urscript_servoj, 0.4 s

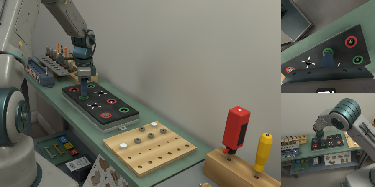R joints -43 44 -16 94 17 45 54, 533 287 62, 0 1 -100, 59 81 0, 0. Torso joints 530. Base. Camera -146 -526 552, 72 56 -42, 63 -77 6
servoj([-0.7420, 0.7645, -0.2854, 1.6408, 0.2911, 0.7790, 0.9498])
rq_move(255)
set_torso([0.530])
set_base([0.000, 0.000, 0.0000])

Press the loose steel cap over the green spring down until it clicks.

servoj([-0.7393, 0.7774, -0.2813, 1.6410, 0.2950, 0.7666, 0.9472])
